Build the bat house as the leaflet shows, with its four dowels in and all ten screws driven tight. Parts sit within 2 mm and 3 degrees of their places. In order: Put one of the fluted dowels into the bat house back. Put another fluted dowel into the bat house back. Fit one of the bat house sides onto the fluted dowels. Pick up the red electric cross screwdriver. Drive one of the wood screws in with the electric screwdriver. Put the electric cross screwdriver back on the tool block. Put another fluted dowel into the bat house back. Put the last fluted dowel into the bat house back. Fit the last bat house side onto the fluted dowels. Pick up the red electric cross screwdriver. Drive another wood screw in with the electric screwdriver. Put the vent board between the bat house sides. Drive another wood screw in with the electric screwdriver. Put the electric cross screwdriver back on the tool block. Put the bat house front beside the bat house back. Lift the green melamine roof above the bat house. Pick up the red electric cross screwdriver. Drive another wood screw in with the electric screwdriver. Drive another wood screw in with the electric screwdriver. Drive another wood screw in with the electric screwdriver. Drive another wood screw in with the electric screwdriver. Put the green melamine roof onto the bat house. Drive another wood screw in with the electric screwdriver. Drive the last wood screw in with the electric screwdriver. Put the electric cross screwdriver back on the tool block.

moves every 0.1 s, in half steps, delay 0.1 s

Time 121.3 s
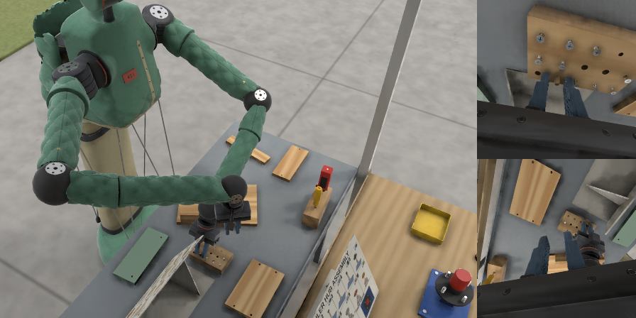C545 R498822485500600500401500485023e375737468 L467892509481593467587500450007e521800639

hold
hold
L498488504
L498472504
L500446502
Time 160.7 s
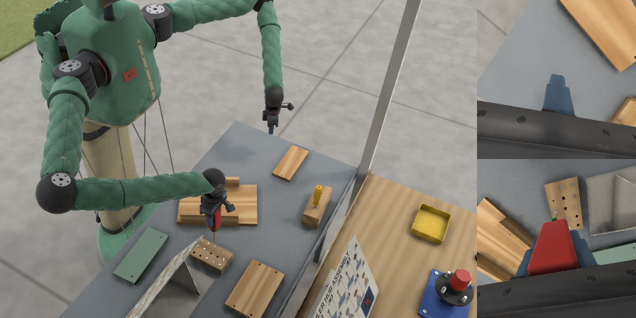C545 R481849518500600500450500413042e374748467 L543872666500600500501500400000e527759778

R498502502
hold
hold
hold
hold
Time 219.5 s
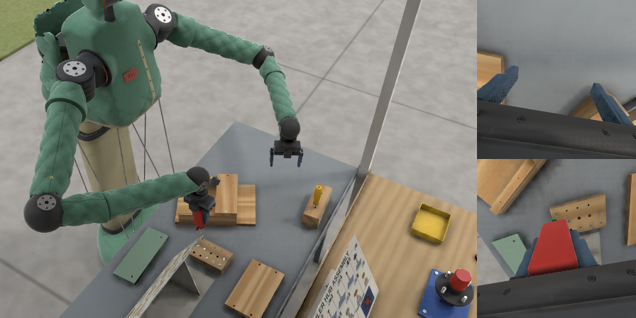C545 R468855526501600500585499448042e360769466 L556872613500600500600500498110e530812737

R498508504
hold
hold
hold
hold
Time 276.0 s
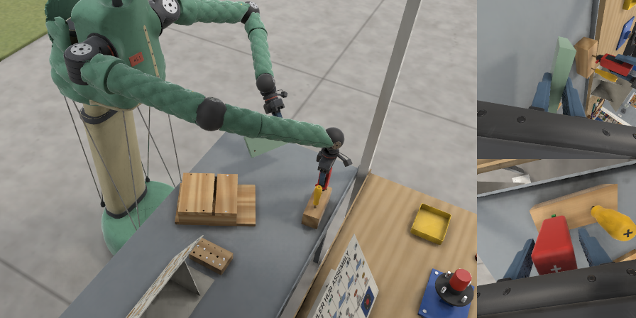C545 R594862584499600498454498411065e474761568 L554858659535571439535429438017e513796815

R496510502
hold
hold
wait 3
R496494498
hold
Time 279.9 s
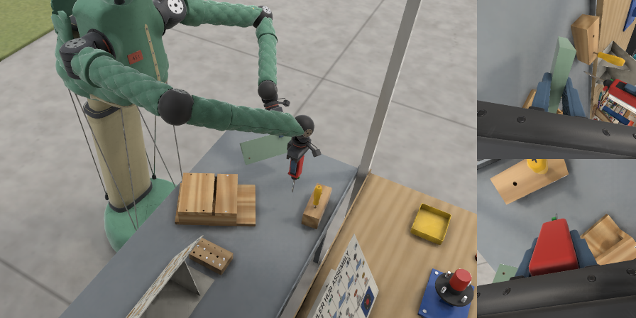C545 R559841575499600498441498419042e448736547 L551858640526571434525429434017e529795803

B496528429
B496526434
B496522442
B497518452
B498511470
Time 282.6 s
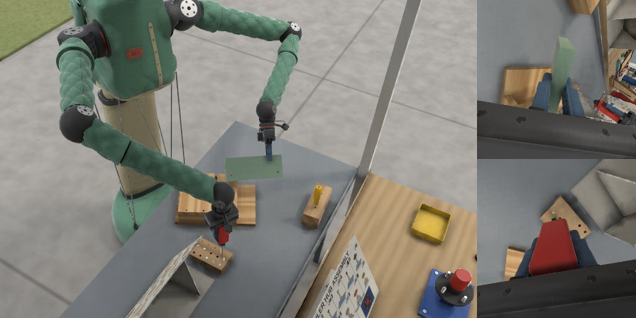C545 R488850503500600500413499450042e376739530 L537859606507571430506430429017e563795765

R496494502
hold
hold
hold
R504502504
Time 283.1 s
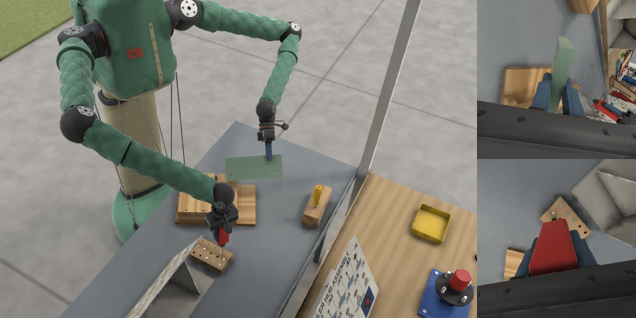C545 R488851503500600500413499450042e376740530 L537858606507571430506429429017e563795765

R510508509
R508514508
R504516506
R498514502
R496510500
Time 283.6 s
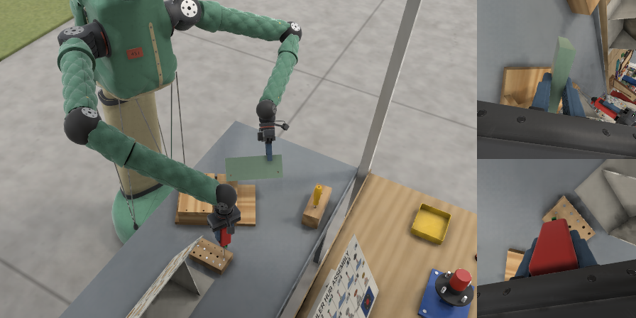C545 R490854504499600500413499450042e378742530 L537859606507571430506429429017e563795765

R494508500
hold
hold
hold
hold
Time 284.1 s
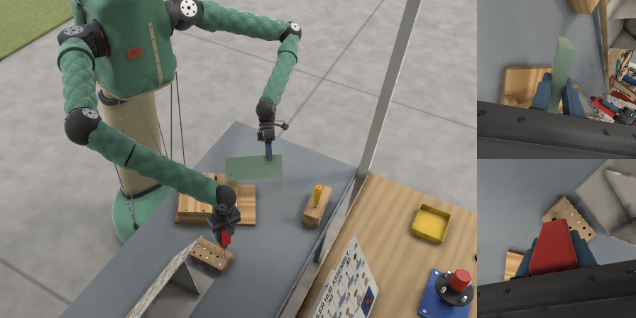C545 R490855504500600499413500450042e379743530 L537858606507571430506429429017e563796765

hold
hold
hold
hold
hold
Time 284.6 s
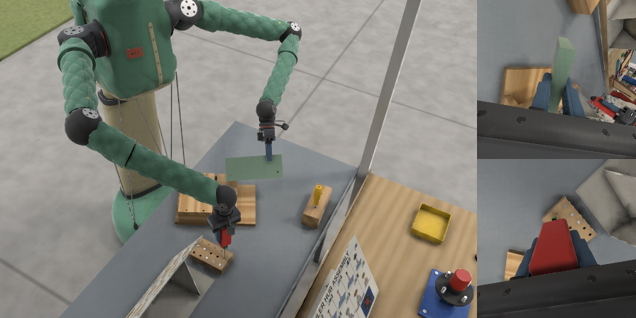C545 R490855504500600499413500450042e379743530 L537858606507571430506429429017e563796765

hold
hold
hold
hold
hold
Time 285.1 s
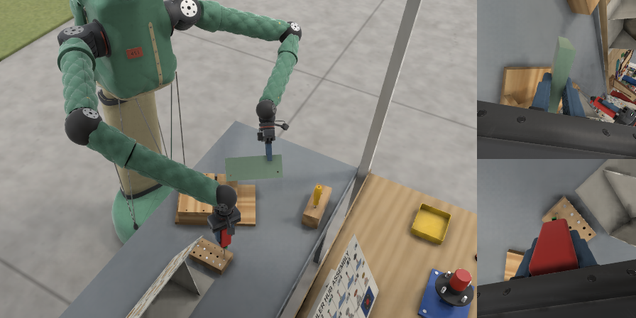C545 R490855504500600499413499450042e379743530 L537858606507571430506429429017e563796765

hold
hold
hold
hold
hold
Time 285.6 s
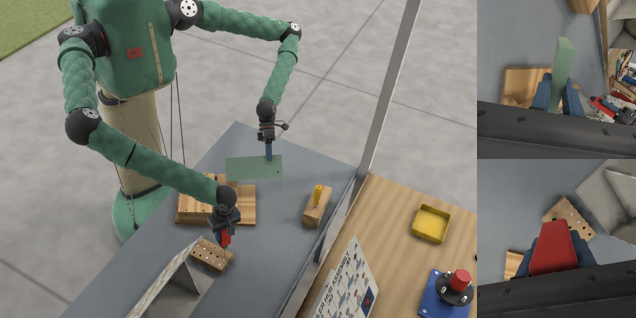C545 R490855504499600500413499450042e379743530 L537858606507571430506429429017e563796765

hold
hold
hold
hold
hold
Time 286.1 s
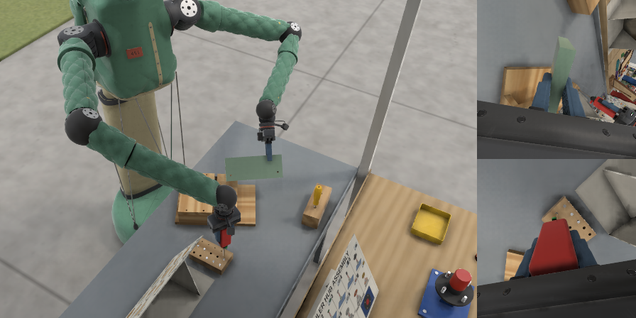C545 R490855504500600500413499450042e379743530 L537858606507571430506429429017e563796765

hold
hold
hold
hold
hold
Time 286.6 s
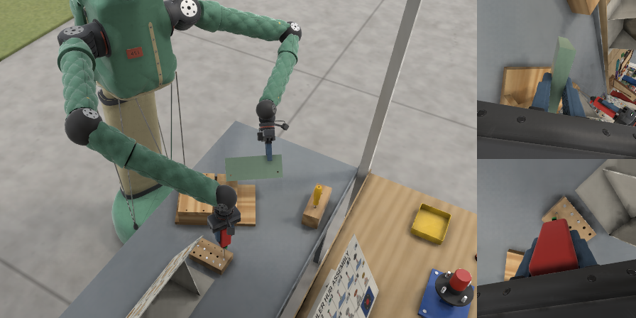C545 R490855504500600500413499450042e379743530 L537858606507571430506429429017e563796765

hold
hold
hold
hold
hold
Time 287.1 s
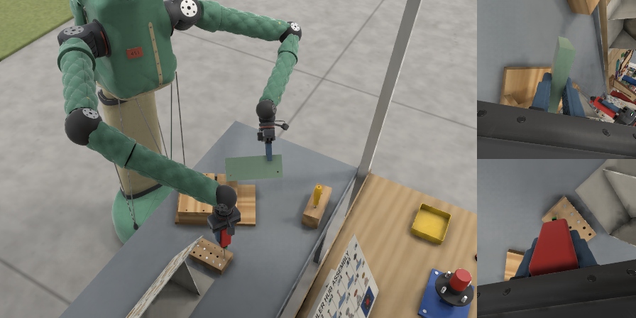C545 R490855504500600500413499450042e379743530 L537858606507571430506429429017e563796765

hold
hold
hold
hold
hold
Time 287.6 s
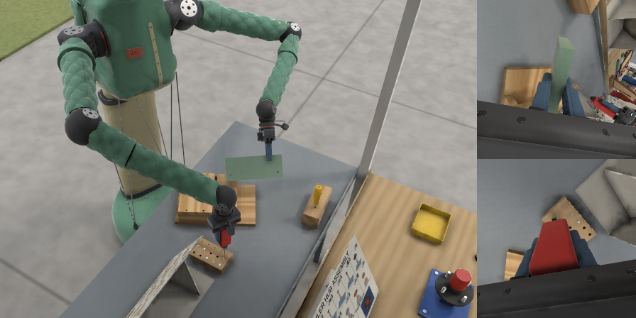C545 R490855504500600500413499450042e379743530 L537858606507571430506429429017e563796765

hold
hold
hold
hold
hold
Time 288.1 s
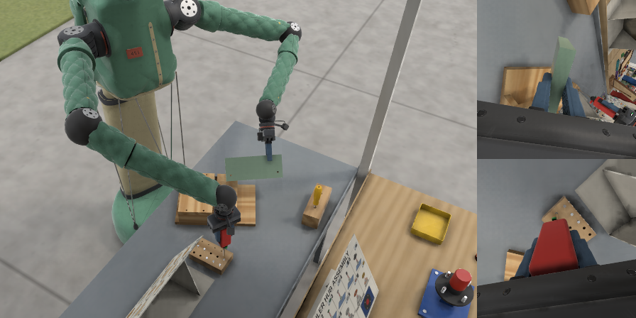C545 R490855504500600500413499450042e379743530 L537858606507571430506429429017e563796765

hold
hold
hold
hold
hold
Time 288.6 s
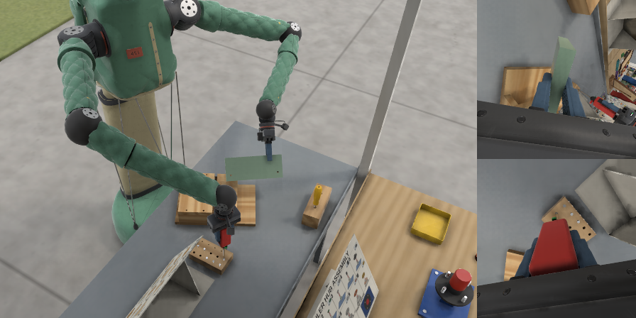C545 R490855504500600500413499450042e379743530 L537858606507571430506429429017e563796765

hold
hold
hold
hold
hold
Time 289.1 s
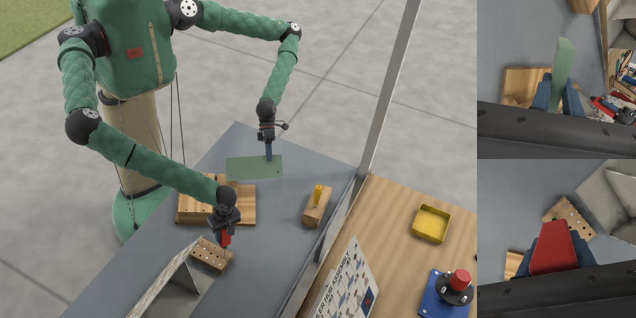C545 R490855504500600500413499450042e379743530 L537858606507571430506429429017e563796765

hold
hold
hold
hold
hold
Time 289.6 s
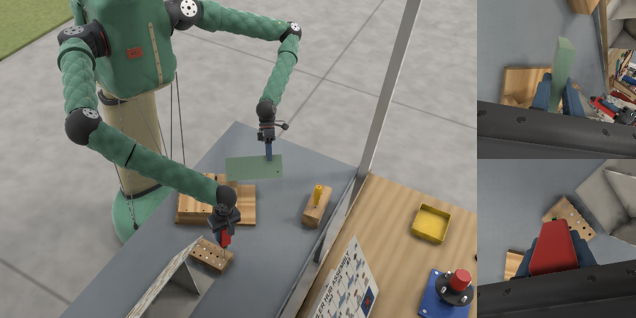C545 R490855504500600500413499450042e379743530 L537858606507571430506429429017e563796765

hold
hold
hold
hold
hold
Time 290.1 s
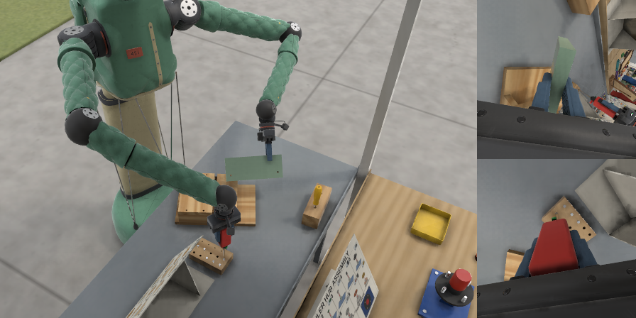C545 R490855504500600500413499450042e379743530 L537858606507571430506429429017e563796765

hold
hold
hold
R498488502
R498470502
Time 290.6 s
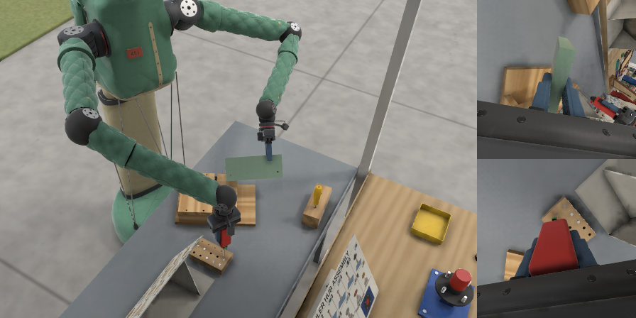C545 R490855504499600500413499450042e379743530 L537858606507571430506429429017e563796765

R498444500
R496426502
R487428517500496498500
R476436533500492500500e488468501
R452448559500484500500e466464498
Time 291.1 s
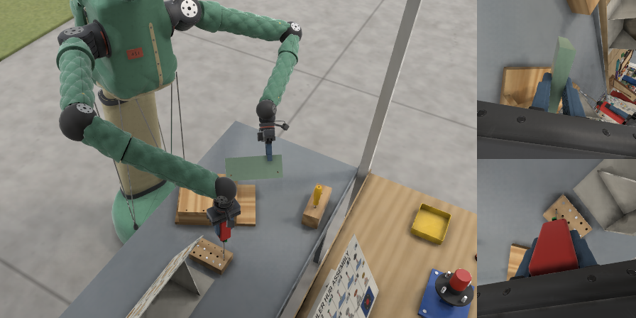C545 R490844505500600500414500450042e375736530 L537858606507571430506429429017e563795765

R435454584500476500500e450464495
R420460601502472500500e436468494 L496496500
R418458607502470500500e438470496
R418458607502470500500e442468501
R420458607502470500500
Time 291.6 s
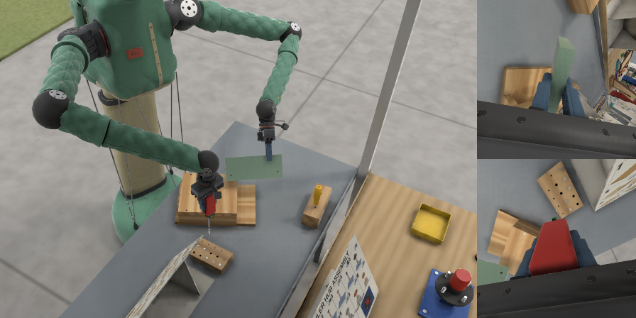C545 R474833526500600499426500433042e357723529 L537858606507571430506429429017e563795765

R422460606502470502500
R424466600502472502500
R437490582502476500500e468496500
R455518557502484500500e492508498
R474530531500492500500
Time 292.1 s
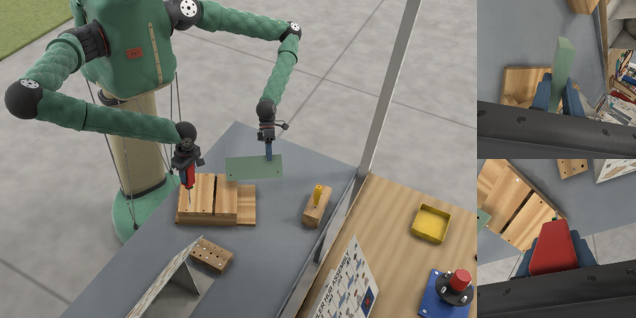C545 R454825551500600500445500417042e341716530 L537858606507571430506429429017e563795765

R489528511500496500500
hold
R498502502
hold
hold
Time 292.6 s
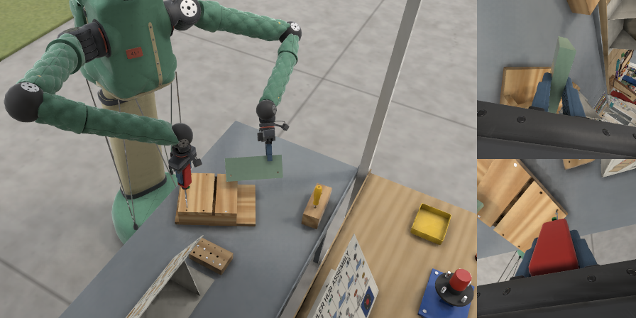C545 R452831555500600500448500415042e341718529 L537859606507571430506430429017e564795765

hold
R494498500
R492502502
R492504502
R492506502
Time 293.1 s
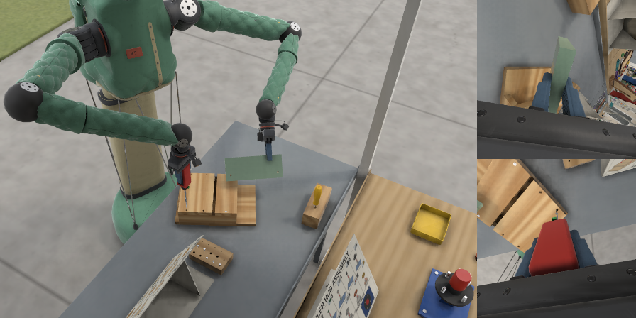C545 R451832555500600500448500415042e341718529 L537858606507571430506429429017e563795765

R494506502
R496508502
R498508502
R498508502
R496508502
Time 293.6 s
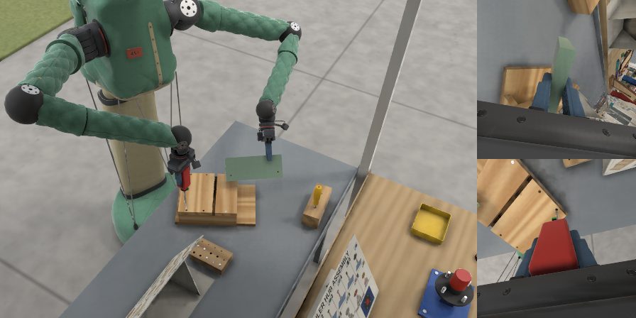C545 R451835556500600500448500415042e341720529 L537858606507571430506429429017e563795765

R496506500
R496496502 L496496500500500500500
R496496500
hold
hold
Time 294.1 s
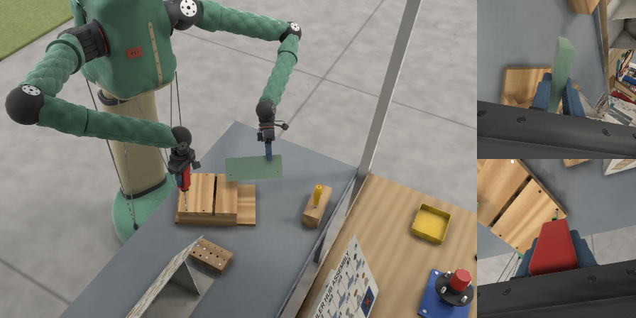C545 R451836556500600500448500415042e342721528 L537859606508571430506430429017e564796765

hold
hold
R496490504
R496484504
R496482502
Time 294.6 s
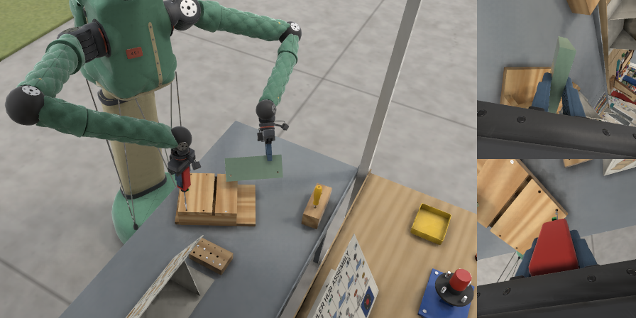C545 R450835556500600500448500415042e341721529 L537858606508571430506430429017e564796765

R498486502
R498490502
L498496502
hold
hold
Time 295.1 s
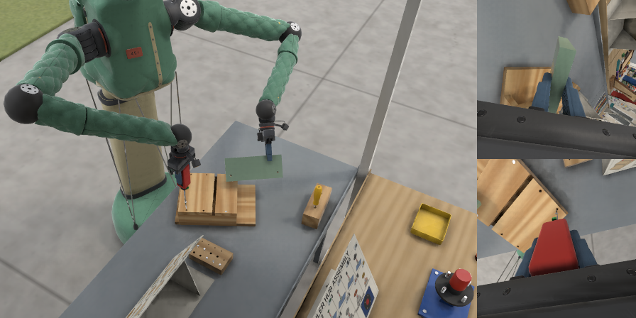C545 R450833556500600500448500415042e341720529 L537859606508571430506430429017e563795765

hold
hold
R496496502
R496498502
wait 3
R498496498
R498498496
R498502496
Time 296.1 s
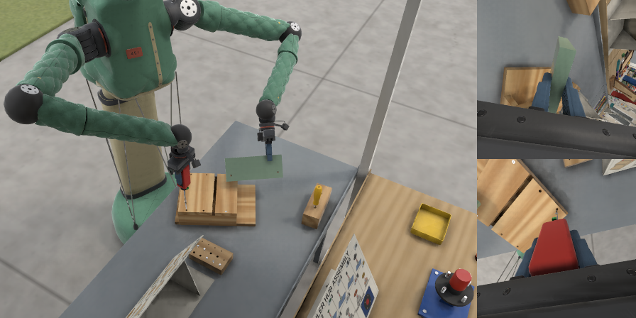C545 R451834556500600500448500415042e341720529 L537859606508571430506430429017e563795765

R498506498
R498506500
R496508500
R496508500
R496508502
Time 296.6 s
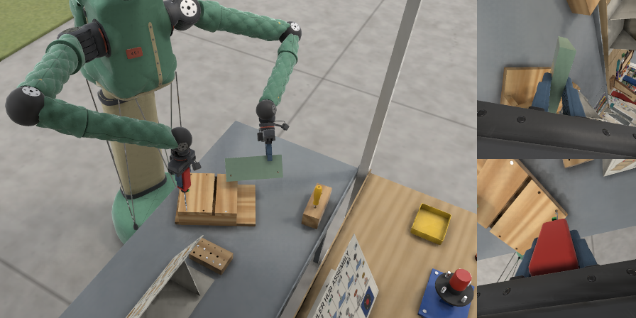C545 R451836555500600500448500415042e341721528 L537859606508571430506430429017e563795765

R496506502
R496508502
R496508500
R498508500
R498508500
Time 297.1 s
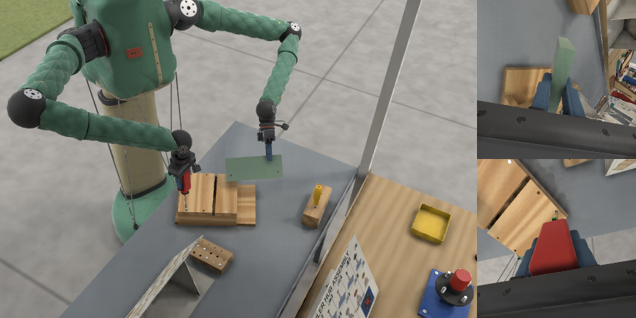C545 R451839555500600500448500415042e342723528 L537859606508571430506430429017e564795765

R496508502
R496496502 L496496502500500500500
hold
hold
hold
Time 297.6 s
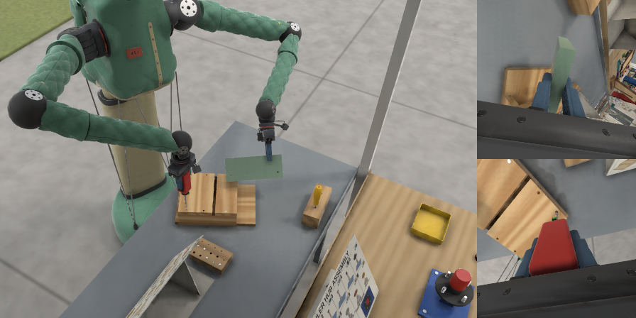C545 R451840555500600500448500415042e343724528 L537859606508571430505430429017e564796765

hold
hold
hold
R496500500
R496504500 L498496500
R496510500
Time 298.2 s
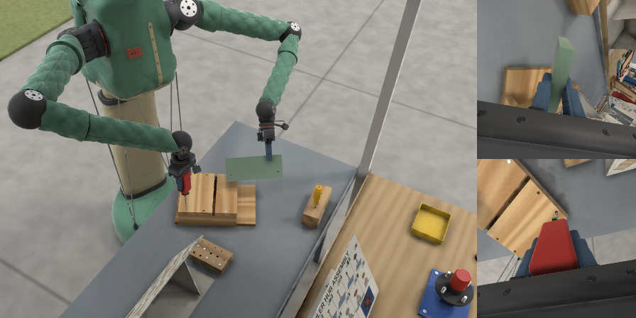C545 R451840555500600500448500415042e343724528 L537859606508571430505430429017e564795765

R496516500
R496522500
R496526500
R494530500
R494530500
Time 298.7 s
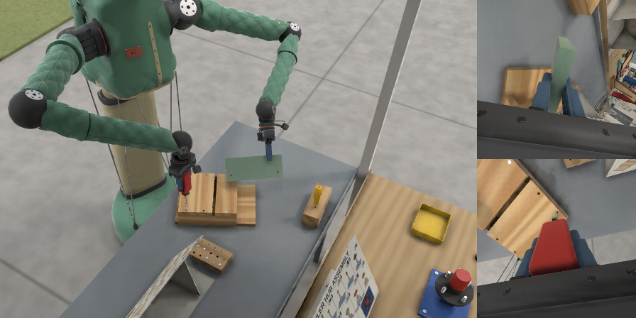C545 R451840555500600500448500414042e343725528 L537859606508571430505430429017e564796764

R494532502
hold
R494532502
hold
hold
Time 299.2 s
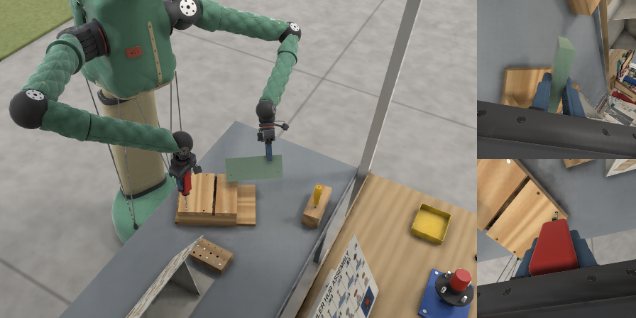C545 R451841555500600500448500414042e344725528 L537859606508571430505430429017e564796764

hold
R494530502
R494530502
R494530502
hold
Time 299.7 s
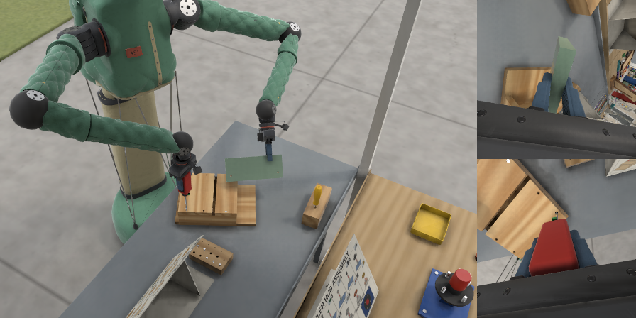C545 R451841555499600500449500414042e344725527 L537859606508571430505430429017e564796764

hold
hold
hold
R494528502
R494530502
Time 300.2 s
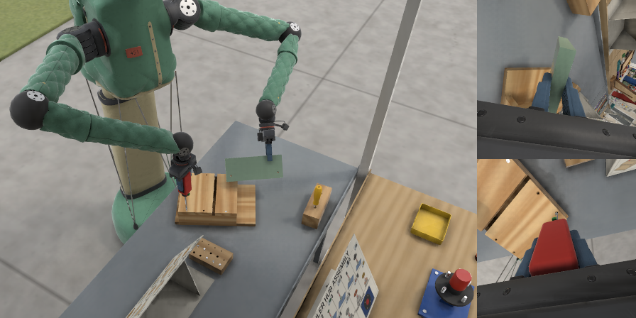C545 R451842555499600500449500414042e344726527 L537859606508571430505430429017e564796764

R494530502
hold
R494530502
R494532502
hold
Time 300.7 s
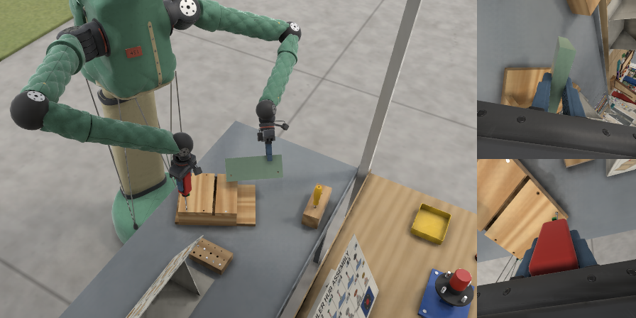C545 R451842555499600500449500414042e344726527 L537859606508571430505430429017e564796764

hold
R494532502
hold
hold
R494532502
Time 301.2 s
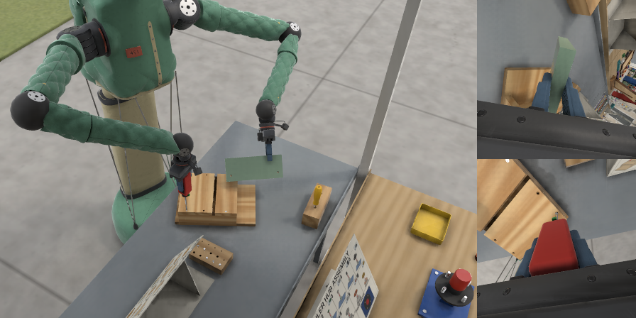C545 R451843555499600500449500414042e344726527 L537859606508571430505430429017e564796764

hold
hold
R492532502
hold
hold
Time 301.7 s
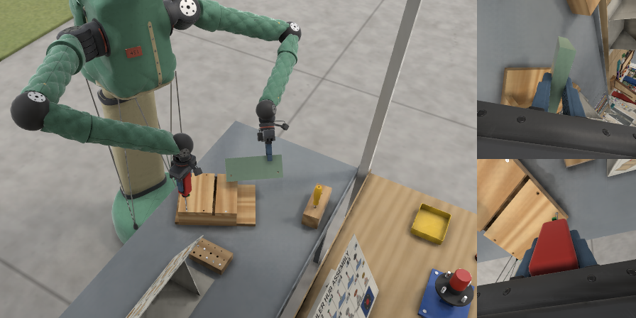C545 R451843555500600500449500414042e344726527 L537859606508571430505430429017e564796764

R494532502
hold
hold
R494532502
hold
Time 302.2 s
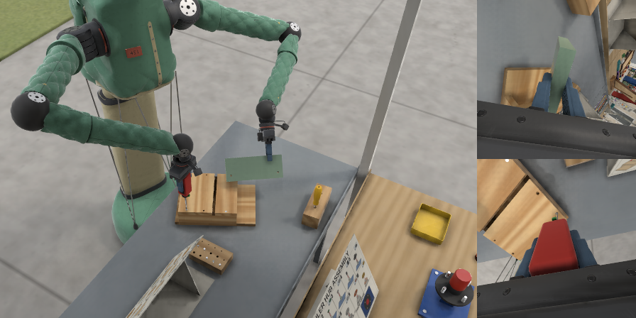C545 R451844555499600500449500414042e344727527 L537859606508571430505430429017e564796764

hold
hold
hold
hold
hold
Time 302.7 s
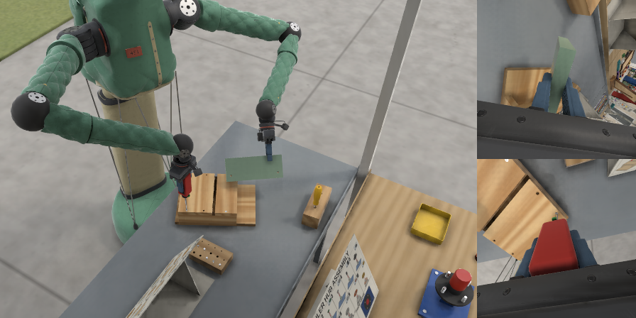C545 R451844555499600500449500414042e345727527 L537859606508571430505430429017e564796764

R494530502
hold
R494530502
R494532502
hold
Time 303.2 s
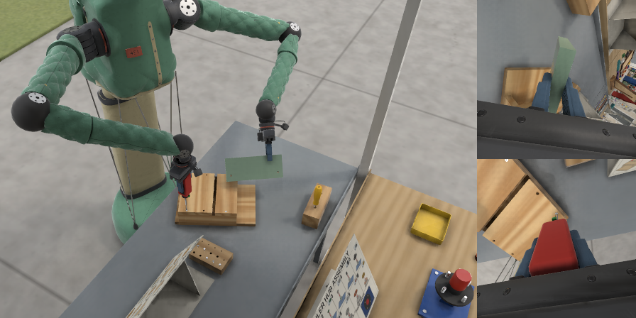C545 R451844555499600500449500414042e345727527 L537859606508571430505430429017e564796764

L496496500
hold
hold
R494532502
hold
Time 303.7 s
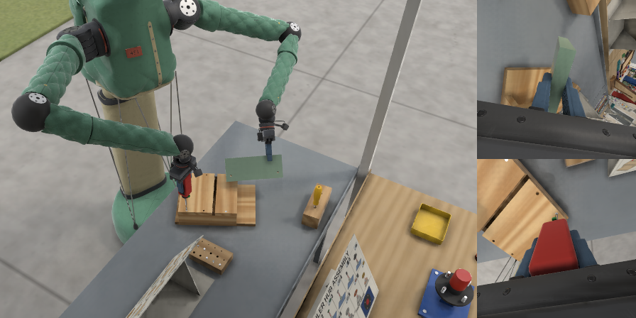C545 R451845555499600500449500414042e345727527 L537859606508571430505430429017e564796764

hold
hold
hold
R494532502
hold
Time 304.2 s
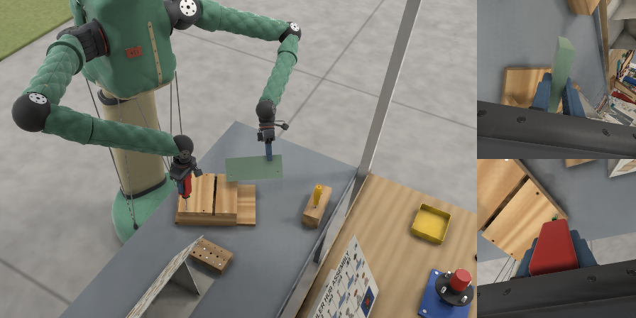C545 R451845555499600500450500413042e345728527 L537859606508571430505430429017e564796764

hold
R492520502
R492502500
R494474500
R498446494500508500500
R510446465498518500500e506476504
R522472433498530500500e520494501
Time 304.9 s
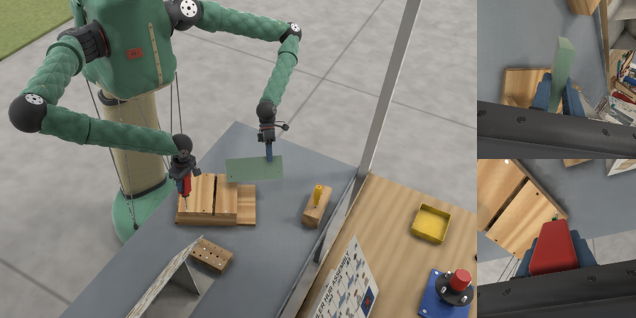C545 R451841554500600501447501415042e342726527 L538859605508572431505430429017e564796764

R532500404500542500500e526520496
R539516388500548498500e536532494
R537524386498548498500e542534494
R532528398498542498500e546538495
R522536427498530498500e542538496
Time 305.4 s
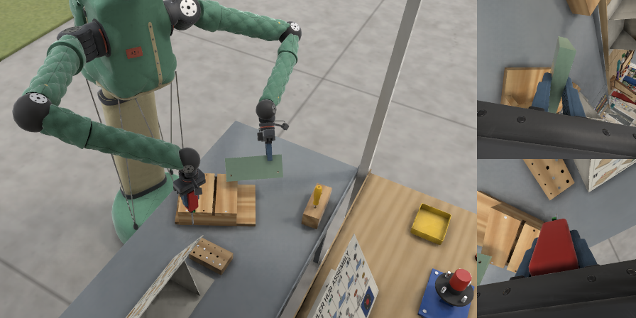C545 R461841528500600500418500442042e348729527 L537859606508571431505430429017e564796765

R510546459498518498500
R501538484498510500500
R498524496
R498510500
hold
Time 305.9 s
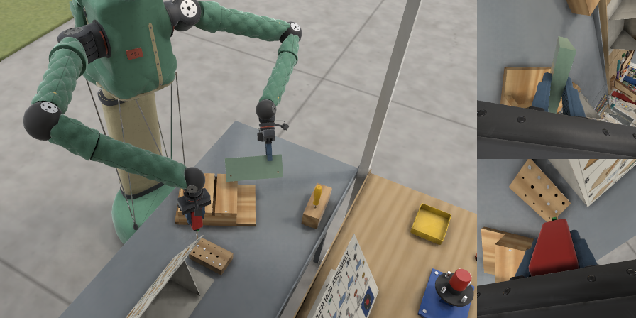C545 R464850519500600500412500453042e351734527 L537858606508571430505430429017e564796765

hold
hold
R498504502
R498512502
R498516502
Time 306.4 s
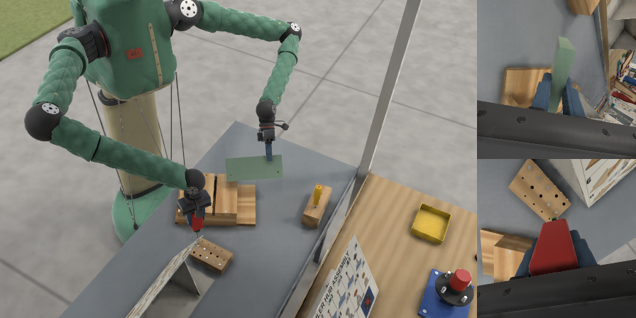C545 R464852519500600500412500453042e352734526 L537859606508571430505430429017e564796765

R498514500
R498512500
R496510502
R496510502
hold
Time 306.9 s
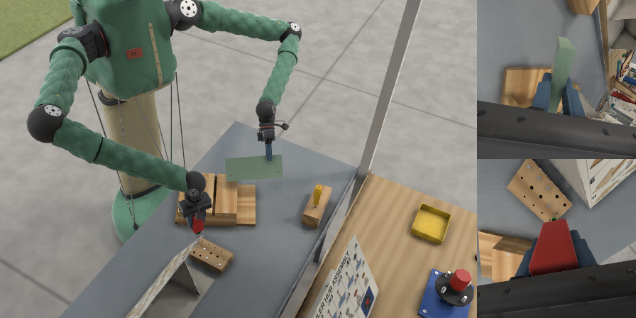C545 R464855520501600499412500453042e353736526 L537858606508571430505430429017e564796765

hold
hold
hold
hold
hold
